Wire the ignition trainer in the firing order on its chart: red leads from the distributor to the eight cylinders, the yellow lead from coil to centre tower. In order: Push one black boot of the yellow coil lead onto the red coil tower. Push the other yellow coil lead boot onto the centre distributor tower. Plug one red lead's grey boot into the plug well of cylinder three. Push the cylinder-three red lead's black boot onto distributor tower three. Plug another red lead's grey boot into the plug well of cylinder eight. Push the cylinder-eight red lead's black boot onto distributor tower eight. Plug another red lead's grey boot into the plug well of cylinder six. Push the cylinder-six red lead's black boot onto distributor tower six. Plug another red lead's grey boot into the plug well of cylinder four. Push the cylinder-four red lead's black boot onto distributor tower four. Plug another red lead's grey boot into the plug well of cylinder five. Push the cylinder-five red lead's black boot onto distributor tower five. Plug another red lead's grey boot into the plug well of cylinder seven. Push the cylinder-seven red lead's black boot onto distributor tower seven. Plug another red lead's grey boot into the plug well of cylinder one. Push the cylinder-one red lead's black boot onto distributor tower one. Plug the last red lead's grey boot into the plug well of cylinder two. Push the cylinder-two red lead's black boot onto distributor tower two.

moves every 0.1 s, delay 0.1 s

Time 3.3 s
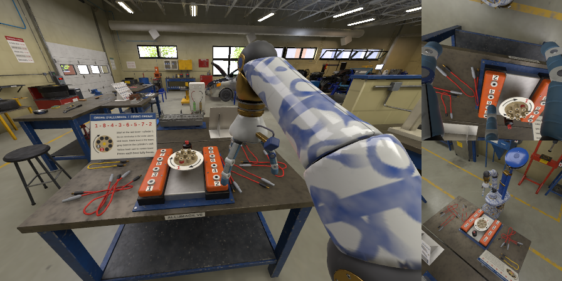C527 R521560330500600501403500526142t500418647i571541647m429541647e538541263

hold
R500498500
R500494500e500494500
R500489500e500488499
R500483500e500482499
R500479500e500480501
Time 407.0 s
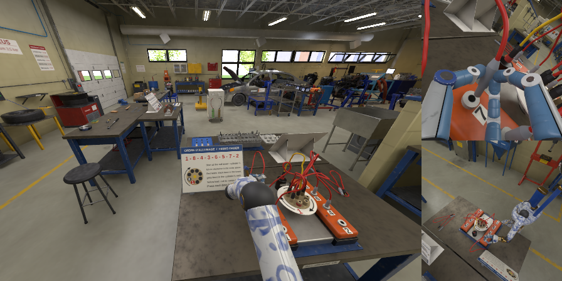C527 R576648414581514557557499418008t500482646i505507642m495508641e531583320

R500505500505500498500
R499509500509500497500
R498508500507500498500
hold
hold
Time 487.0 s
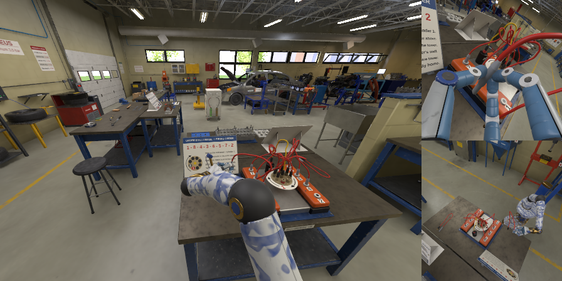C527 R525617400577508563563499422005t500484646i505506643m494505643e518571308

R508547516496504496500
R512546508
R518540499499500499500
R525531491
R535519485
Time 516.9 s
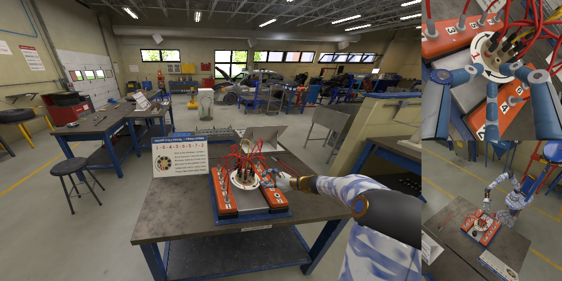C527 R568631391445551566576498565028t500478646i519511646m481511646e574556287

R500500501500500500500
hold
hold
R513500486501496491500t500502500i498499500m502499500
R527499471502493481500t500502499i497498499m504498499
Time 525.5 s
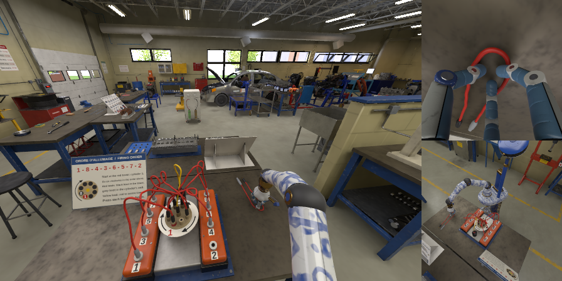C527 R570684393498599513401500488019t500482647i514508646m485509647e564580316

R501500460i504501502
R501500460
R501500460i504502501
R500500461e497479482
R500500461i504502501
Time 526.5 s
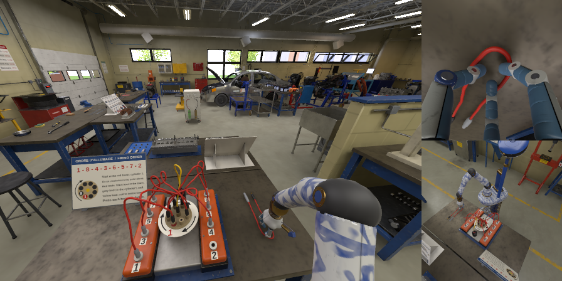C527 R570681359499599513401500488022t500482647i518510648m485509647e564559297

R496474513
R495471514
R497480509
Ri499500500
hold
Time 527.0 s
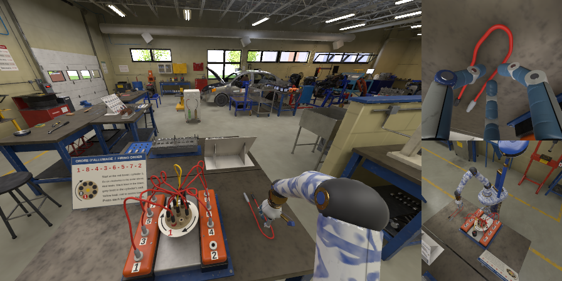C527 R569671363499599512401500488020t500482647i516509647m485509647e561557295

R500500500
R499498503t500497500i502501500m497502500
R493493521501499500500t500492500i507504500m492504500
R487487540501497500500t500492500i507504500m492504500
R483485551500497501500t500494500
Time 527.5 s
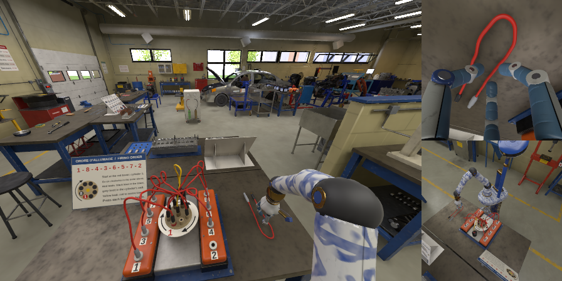C527 R566668372498599513401500486032t500475647i520512647m479512646e561559299

R482485552499498502500i503502500
R482491552498499503500m499501500
R483498553497499502500
R486512551497498500500
R488521545498498499500
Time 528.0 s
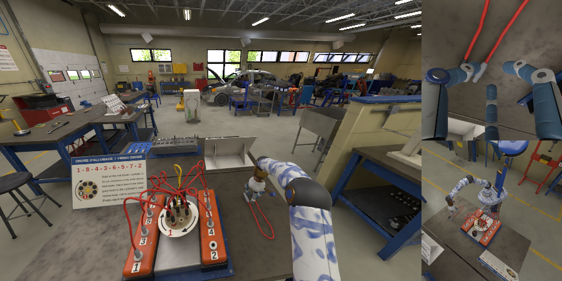C527 R558665396495600508401496484038t500473647i523514647m476513647e559573313

R493518527
R498507510501499499500
hold
hold
hold
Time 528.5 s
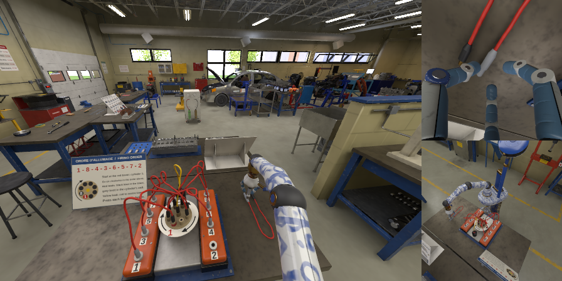C527 R556670406496600506402497482038t500473647i523514647m476513647e555589323

R500500500
R499507500501501500500
R498520501502501500500
R498527501502501501500
R498525501
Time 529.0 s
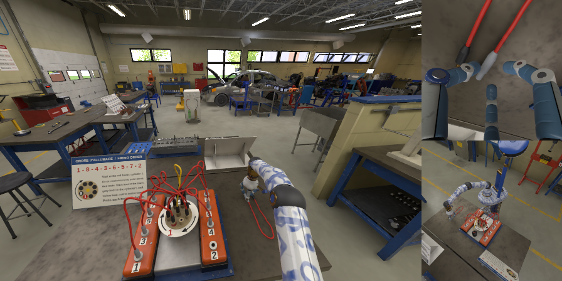C527 R555677406496600508402497483038t500473647i523514647m476513647e556590324

R499520500
R500516500
R500512500
R500506500
hold
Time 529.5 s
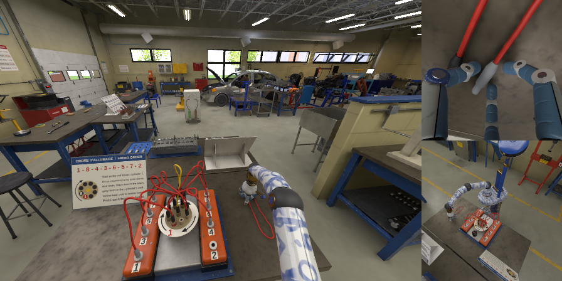C527 R555684407495600508401497483038t500473646i523513646m476513647e556594325

hold
Rt500505500i496498501m505497500
Rt500511500i492495501m510494500
Rt500512500i491494501m510494500
Rt500511500i490494500m510495500
Rt500506496i493495495m511493493
Rt500515490i482489487m521486484
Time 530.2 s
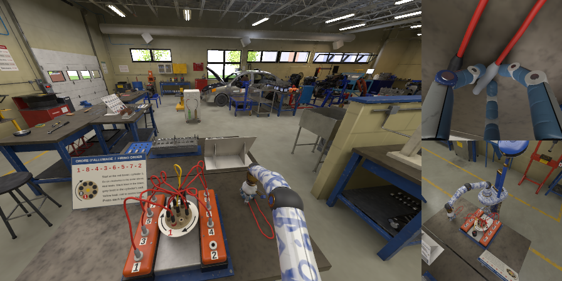C527 R555683407496600509401497483020t500482648i515510647m485510648e556594326

Rt500522485i474484479m526482477
Ri479485483m519485484
R499502500500500500500t500523488i482486486m518486486
Rm517487487
hold
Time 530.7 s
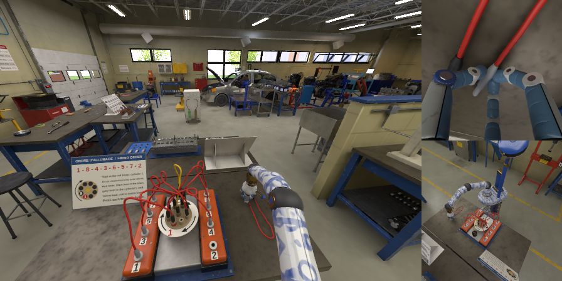C527 R555684407496600509401498483006t500484644i506506641m495506641e556594325

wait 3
R499503500
hold
hold
R500490500500501501500
R500476499501503502500
R501462498501509506500
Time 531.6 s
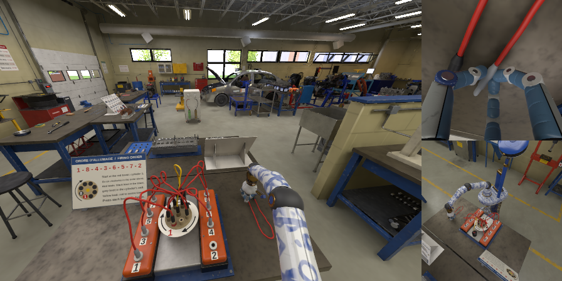C527 R555680406495599509401497485006t500485645i506506641m495506641e556591324

R501457496501515510500
R501459496499520513500
R500461494498523516500
R499465493497523518500
R500467493496523519500
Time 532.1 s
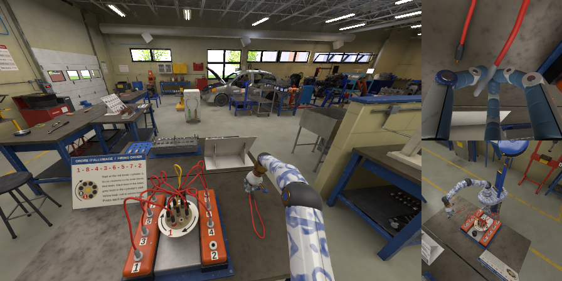C527 R554659404476596513406474520006t500485645i507506641m496506641e562580317

R500469493495523520500
R500470493494522521500
R500472492493522521500
R500473492493521522500
R499473492492520522500
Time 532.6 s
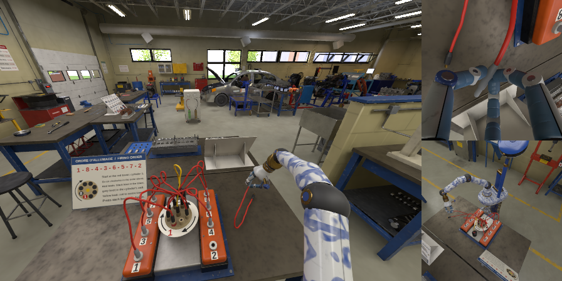C527 R553645401452586519432451554006t500484645i507506641m496506641e569576311

R499473492491519523500
R499475492491518523500e513494488
R499476491491517524500e513494487
R499476490490516524500
R499477490489516524500
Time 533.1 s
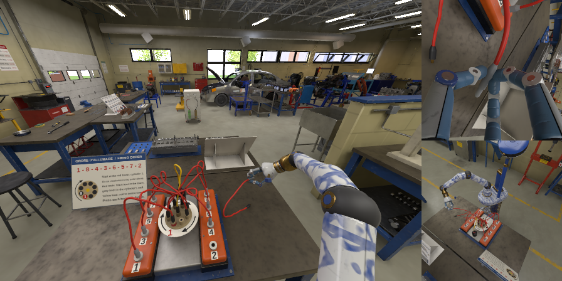C527 R552630396427562528482443580006t500484645i507506641m496507641e578571303

R499478491489515525500
R498478490489514525500
R497479489489513526500
R496479488489512526500
R495478486488511526500
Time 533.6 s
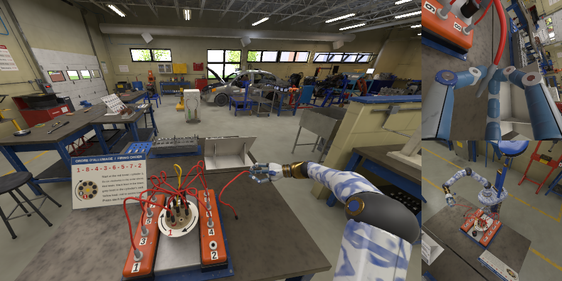C527 R550619391415536538522460589006t500484645i507506641m496507641e583568296

R494479485489510524500
R496486490493506515500
R499495496497502506500
hold
R500500500500499501500
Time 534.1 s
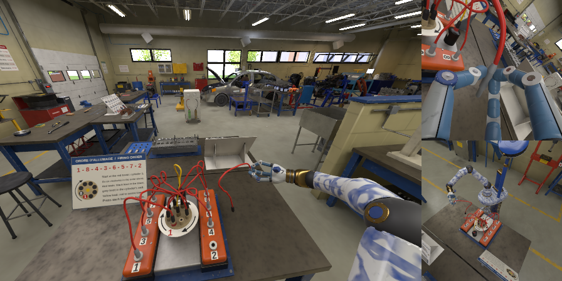C527 R548612387412518545541481589006t500484645i507506641m496507641e585564289

hold
hold
hold
hold
hold
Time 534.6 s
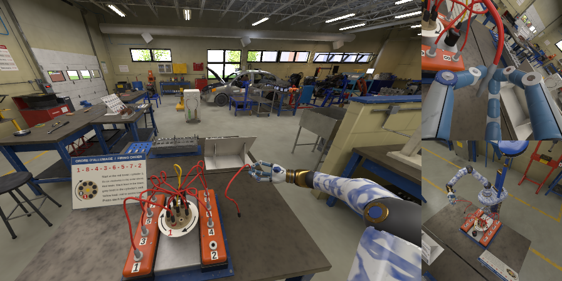C527 R548612387412517544541481589006t500484645i507506642m496507641e585564289

B498499500
B490496500
B476491500
B463487500
B453484501
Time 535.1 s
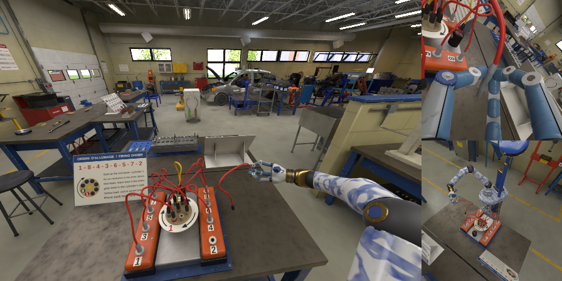C527 R548612387412517544541481589006t500484645i507506642m496507641e585564289

B448482501
B447481501
B451482500
B458485500
B471490500
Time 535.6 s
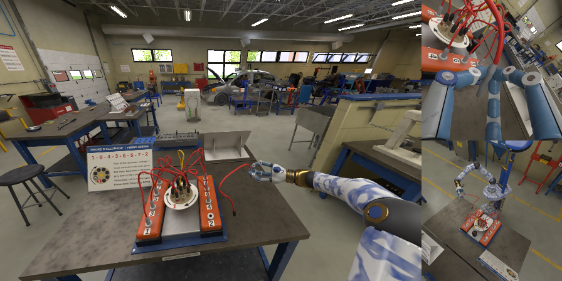C527 R548611387412517544541481589006t500484645i507506642m496507641e585564290

B484495500
hold
hold
hold
hold
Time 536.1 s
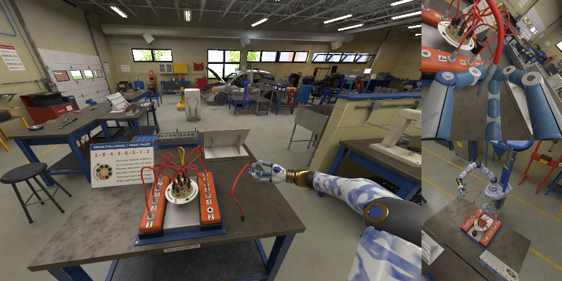C527 R548612387412517544541481589006t500484645i507505642m497507641e585564289

hold
hold
hold
hold
hold
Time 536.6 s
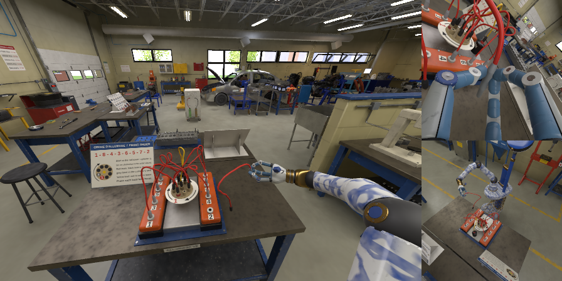C527 R548612387412517544541481589006t500484645i507505642m497507641e585564289

hold
hold
hold
Ri481489486m516486486
hold
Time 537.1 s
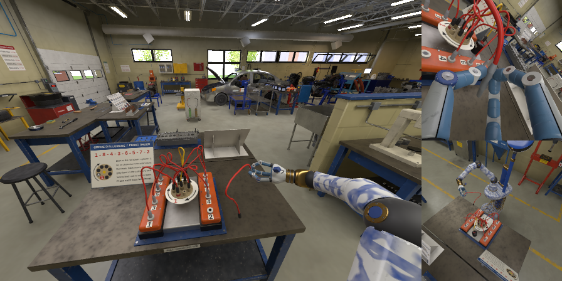C527 R548612387412517544541481589006t500484645i507505642m497507641e585564289

hold
Ri482488485
hold
hold
hold
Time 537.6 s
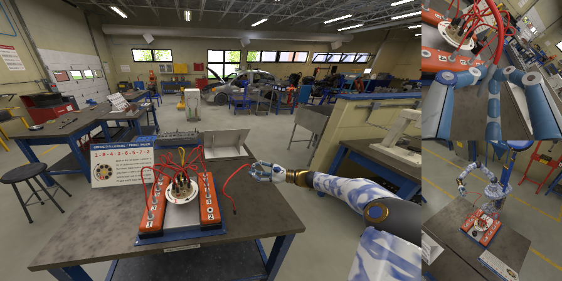C527 R548612387412517544541481589006t500484645i507505641m497507641e585564289

hold
hold
Rt500522487
hold
hold
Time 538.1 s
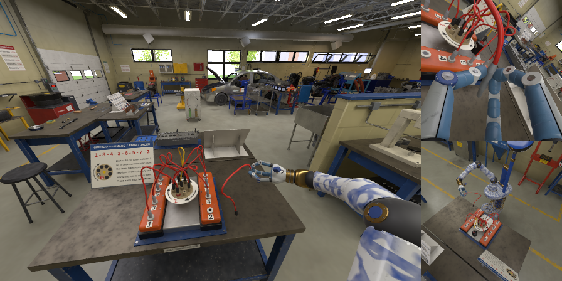C527 R548612387412517544541481589006t500484645i507505641m497507641e585564289

hold
hold
hold
hold
hold
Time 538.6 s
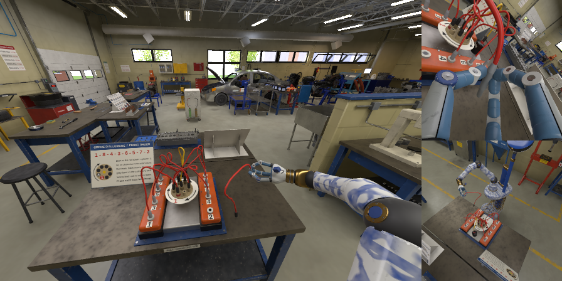C527 R548612387412517544541481589006t500484645i507505641m497507641e585564289

hold
hold
hold
hold
hold
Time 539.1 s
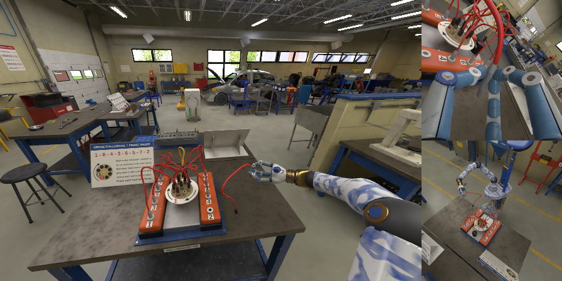C527 R548612387412517544541481589006t500484645i507505641m497507641e585564289

hold
hold
hold
hold
hold
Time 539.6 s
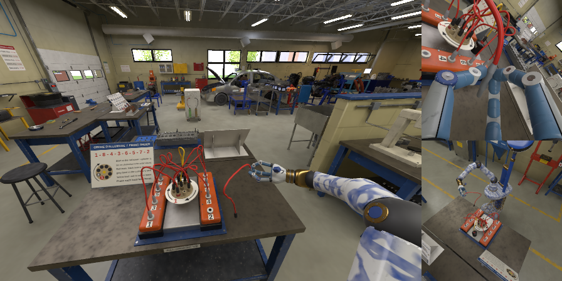C527 R548612387412517544541481589006t500484645i507505641m497507641e585564289

hold
hold
hold
hold
hold
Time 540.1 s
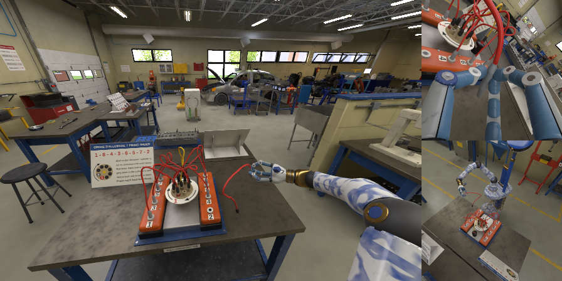C527 R548612387412517544541481589006t500484645i507505641m497507641e585564289

hold
hold
hold
hold
hold
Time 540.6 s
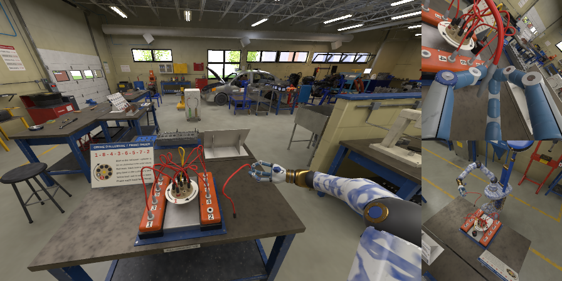C527 R548612387412517544541481589006t500484645i507505641m497507641e585564289

hold
hold
hold
hold
hold
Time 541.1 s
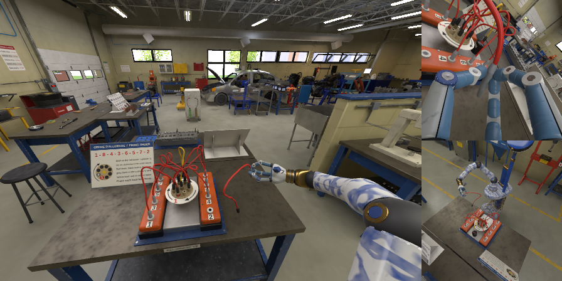C527 R548612387412517544541481589006t500484645i507505641m497507641e585564289

hold
hold
hold
hold
hold
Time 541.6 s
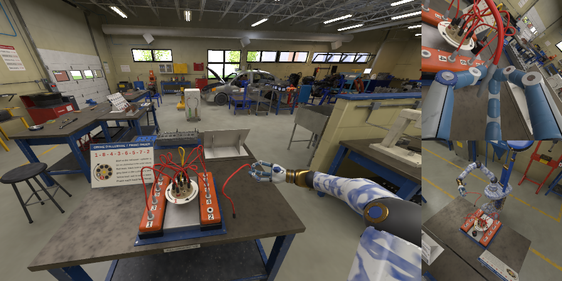C527 R548612387412517544541481589006t500484645i507505641m497507641e585564289

hold
hold
hold
hold
hold
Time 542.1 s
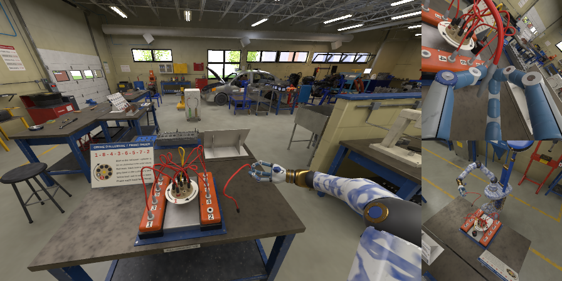C527 R548612387412517544541481589006t500484645i507505641m497507641e585564289

hold
hold
hold
R504511517493500504500
R508522534486500508500
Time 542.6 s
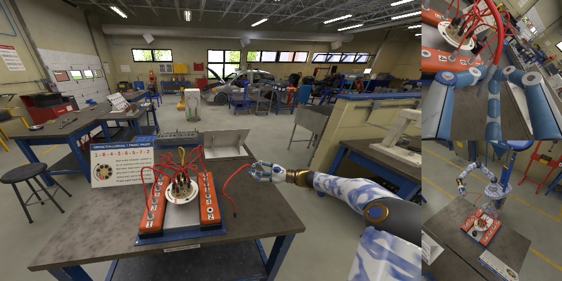C527 R549613390411517543541485590006t500484645i507505641m497507641e586567293

R510530542484500510500
R508530538485500510500
R502534526488500507500
R495539514492501504500
R487539499496501502500i481489486
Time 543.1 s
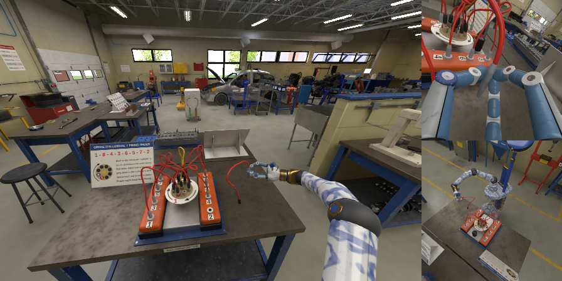C527 R551628405409514538540511591006t500484645i507505641m497507641e588586307

R479534488499501501500
R469523481
R462513476i482488486
R459507473
R458504473
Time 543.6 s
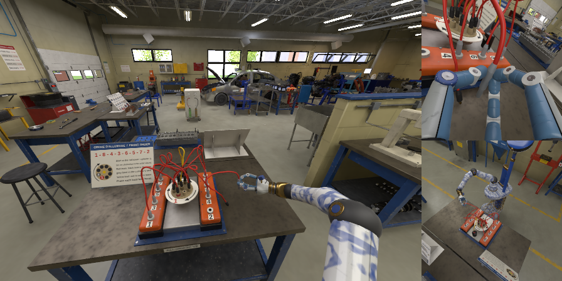C527 R534641395409514540541513590006t500484645i507505642m497507641e588584306

R457504473
R457504473
R460503475
R464503477
R467502479
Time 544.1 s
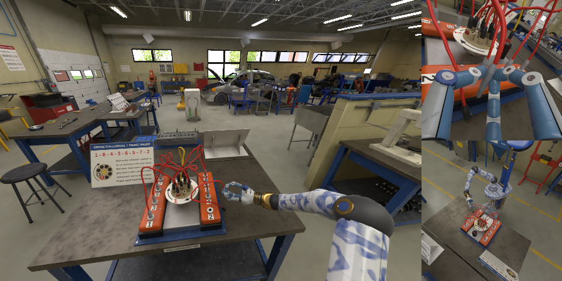C527 R513644382409514540541512590006t500484645i507505642m497507641e585577303

R470502481
R473502483
R475502485
R480506487
R485508490
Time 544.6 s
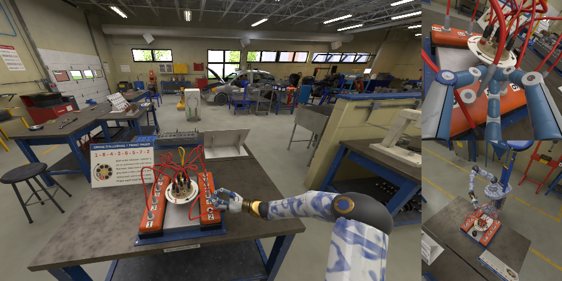C527 R500645374409514539541513590006t500484645i507505642m497507641e583575303

R492506495
hold
hold
hold
hold
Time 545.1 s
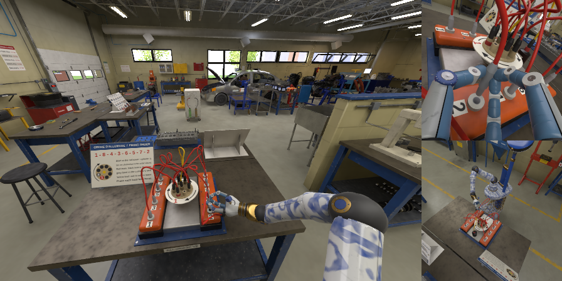C527 R497647372409514539541513590007t500483646i507507642m497508641e583576304

hold
hold
Rt500524486i482485485m515485486
hold
hold
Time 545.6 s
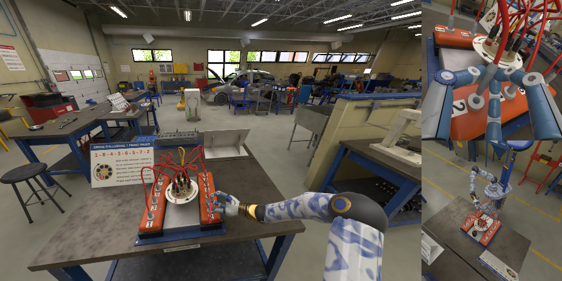C527 R497647372409514539541513590009t500482646i508507642m497508641e583576304

hold
hold
Ri482484485m514484486
hold
hold
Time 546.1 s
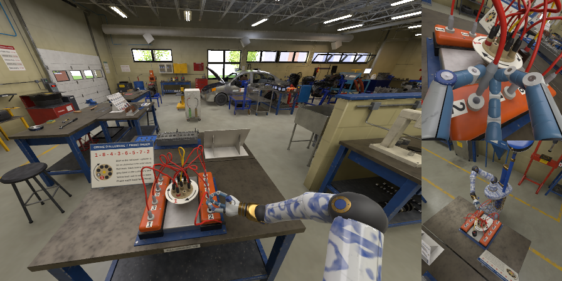C527 R497647372409514539541513590009t500482646i508507642m497508641e583576304

hold
hold
hold
Rt500525485i483483485m514483486
R500502500499500499500
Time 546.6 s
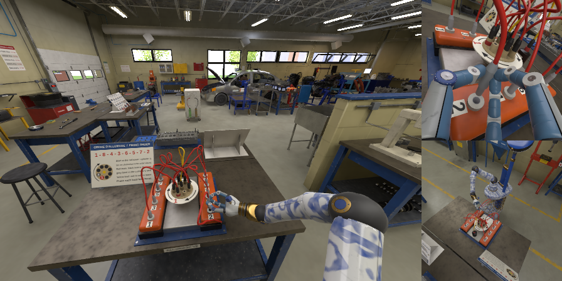C527 R497647372409514539541513590009t500482646i508507642m497508641e583576304

R501506500499500497500
R502507500499500496500
R501504500499500497500m515485486
hold
hold
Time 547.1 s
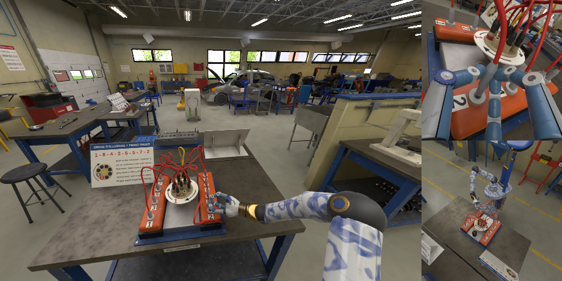C527 R498650372410518539541512590009t500482646i508507642m497508641e582576304

hold
hold
R500500499i484482485
R499500499
R499500499
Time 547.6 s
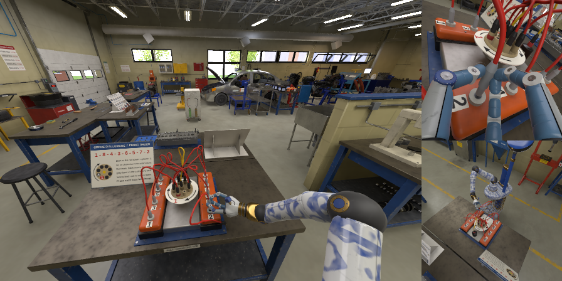C527 R497650372410518539541512590009t500482646i508507642m497508641e582576304

hold
hold
hold
R501502500500500501500
R501504500500500502500
R501505501500500502500
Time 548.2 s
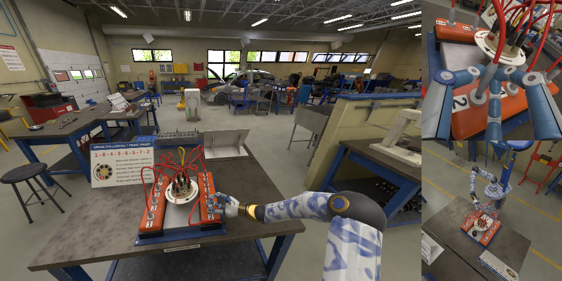C527 R497650372410518539541512590009t500482646i508507642m497508641e583577305

R501504500
R501504500
R500505500
hold
hold
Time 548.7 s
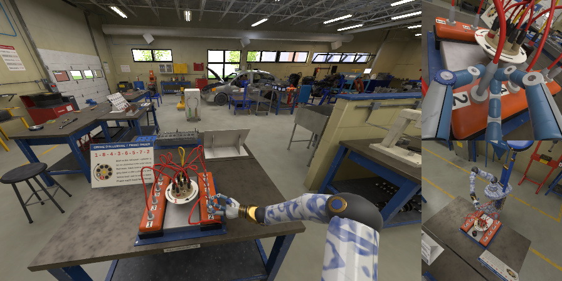C527 R498652372409516539541513590009t500482646i508507642m497508641e583579306

hold
R500501500
hold
R502503500500500497500
R504505499500499493500
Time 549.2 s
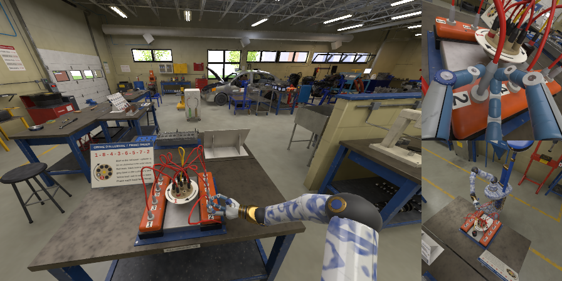C527 R498652372409517539541513590009t500482646i508507642m498508641e583579306

R503505499500498488500i484481485m513485487
R502504501501498484500
R501503502501498483500
R501506501501499485500i484482486m514485486
R501511501500499490500t500525486i480487485
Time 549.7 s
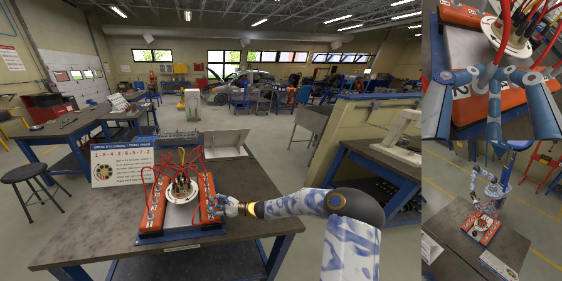C527 R499654372414535536540502592009t500481646i508506642m498507641e576569303

R501516501
R500519502
R500519502
hold
hold
